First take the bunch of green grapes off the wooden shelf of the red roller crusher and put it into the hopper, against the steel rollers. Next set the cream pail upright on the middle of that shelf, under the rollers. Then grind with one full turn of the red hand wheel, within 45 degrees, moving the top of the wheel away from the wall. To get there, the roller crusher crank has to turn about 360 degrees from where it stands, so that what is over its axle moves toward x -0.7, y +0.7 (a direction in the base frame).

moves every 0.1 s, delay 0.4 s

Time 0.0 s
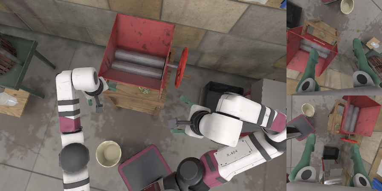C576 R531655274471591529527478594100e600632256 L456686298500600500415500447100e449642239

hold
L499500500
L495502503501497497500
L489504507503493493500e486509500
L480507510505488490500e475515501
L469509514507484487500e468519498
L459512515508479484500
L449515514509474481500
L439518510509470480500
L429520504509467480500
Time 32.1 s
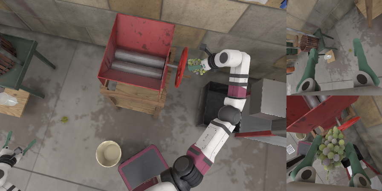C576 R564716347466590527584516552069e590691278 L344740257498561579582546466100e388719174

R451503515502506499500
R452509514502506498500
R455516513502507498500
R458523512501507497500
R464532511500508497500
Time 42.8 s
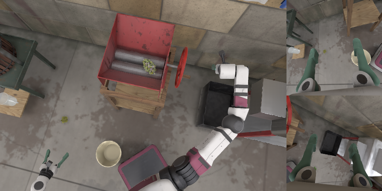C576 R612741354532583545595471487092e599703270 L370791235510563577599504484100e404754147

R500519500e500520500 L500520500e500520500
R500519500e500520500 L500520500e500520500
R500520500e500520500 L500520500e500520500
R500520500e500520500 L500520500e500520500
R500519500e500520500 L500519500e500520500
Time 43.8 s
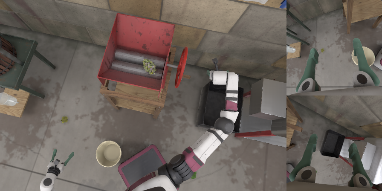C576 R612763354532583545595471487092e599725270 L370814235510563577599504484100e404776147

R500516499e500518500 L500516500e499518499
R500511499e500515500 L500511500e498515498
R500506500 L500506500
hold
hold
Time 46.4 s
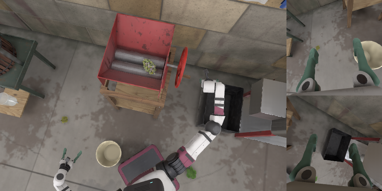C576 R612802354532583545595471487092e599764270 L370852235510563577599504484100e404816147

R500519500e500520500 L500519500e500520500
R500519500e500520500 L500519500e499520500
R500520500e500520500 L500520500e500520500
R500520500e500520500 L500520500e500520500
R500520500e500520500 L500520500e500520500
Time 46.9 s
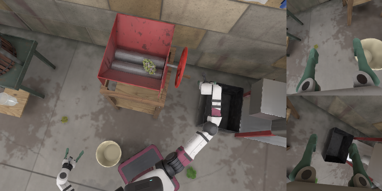C576 R612812354532583545595471487092e599776270 L370862235510563577599504484100e404827147

R500517500e500519500 L500518500e499519500
R500513500e499517500 L500513500e498516498
R500507500e500510500 L500507500e498510499
hold
hold
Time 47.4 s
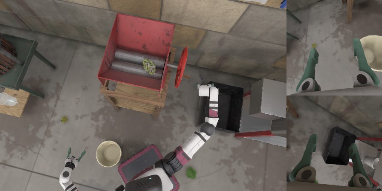C576 R612824354532583545595471487092e599787270 L370875235510563577599504484100e404838147

hold
hold
hold
L507509494499498497460
L514518487499496493500
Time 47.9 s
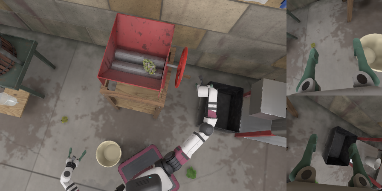C576 R612828354532583545595471487092e598791270 L370878235510563577599504484100e403843147

L520524482499495491500
L525528479498494490500
L528531477498493489500
L528533477498493489500
L527536479498493490500
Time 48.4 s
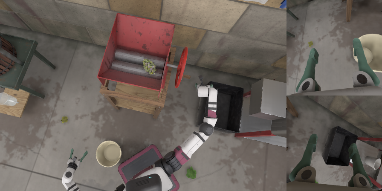C576 R612828354532583545595471487092e598792270 L373882232511563577599499487100e406844144

L525537482498493490500
L520536487498495492500
L514534492499497495500
L509528497499498497500
L506521500499499498500
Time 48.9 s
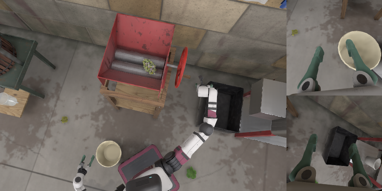C576 R612828354532583545595471487092e598792270 L388900220513563577598479501062e419851135

L503512500
hold
hold
hold
hold
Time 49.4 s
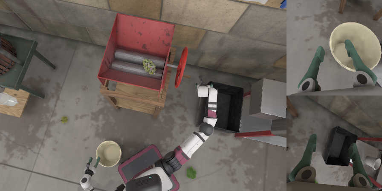C576 R612828354532583545595471487092e598792270 L396917217514563576595470507060e428858138

L499509505
L499518510
L501520510
L501519506
L500519503
L501519502
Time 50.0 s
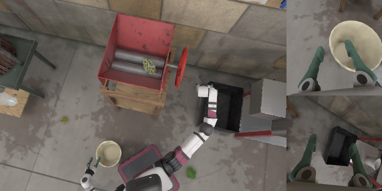C576 R612828354532583545595471487092e598792270 L396919217514563576595470507060e428859140

L501518501
L500516501
L500510500
hold
hold
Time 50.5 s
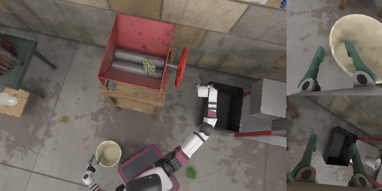C576 R612828354532583545595471487092e598792270 L396930221515563576595470507060e428862151

L500500500500500500460
L500500500500500500460
L500500500500500500460
hold
hold
L500500500500500500460
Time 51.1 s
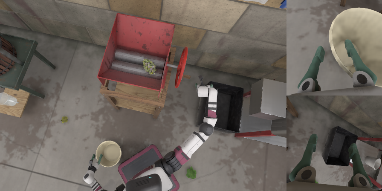C576 R612828354532583545595471487092e598792270 L396935221515563576595470507060e428862155

L500500500500500500460
L500500500500500500461
hold
hold
hold
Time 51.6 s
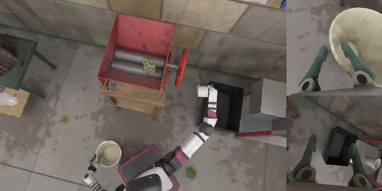C576 R612828354532583545595471487092e598792270 L396935221515563576595470507035e428862155

hold
hold
hold
L500500500500500500500
hold
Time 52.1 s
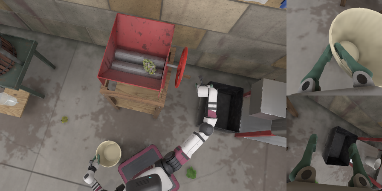C576 R612828354532583545595471487092e598792270 L396935221515563576595469507004e428862155

hold
L501487503
L504475508
L514477522
L525486535
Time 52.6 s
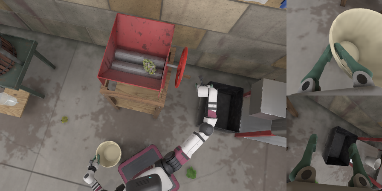C576 R612828354532583545595471487092e598792270 L396935221514563576595470507003e428862155

L530494542
L530499542
L531501542
L531501541
L529501536
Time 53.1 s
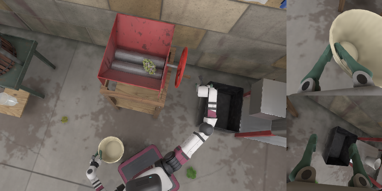C576 R612828354532583545595471487092e598792270 L404927233513564576595471508003e432863152

L527501531
L523502525500499499500
L519503519
L515503513
R500500499 L511504508500499498500
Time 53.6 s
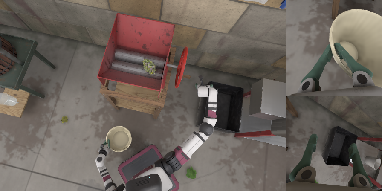C576 R612828354532583545595471487092e598792270 L420928255513563576595471508003e440867166

L507507505
L503510502501500499500
L500511500
L499510499
L499506498
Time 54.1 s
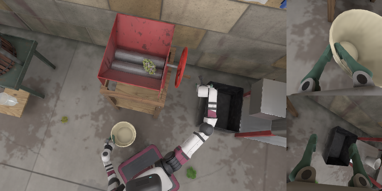C576 R612828353532583545595471487092e598792270 L429930264512564576595470510003e446867175

L500503498499500500500
hold
hold
L500500500500500500500
hold
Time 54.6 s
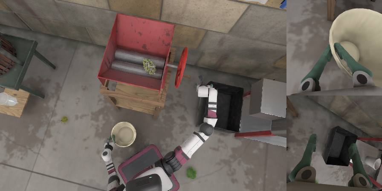C576 R612828353532583545595471487092e598792270 L429935264512563577595470509003e446867179

hold
hold
L500499500500500500500
hold
hold
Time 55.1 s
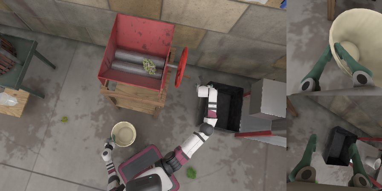C576 R612828353532583545595471487092e599792270 L429935265512563577595470510003e446867179

hold
L500500500500500500540
L500500500500500500540
L500500500500500499540
L500500500500500499540
L500500500500500500540
L500500500500500500538
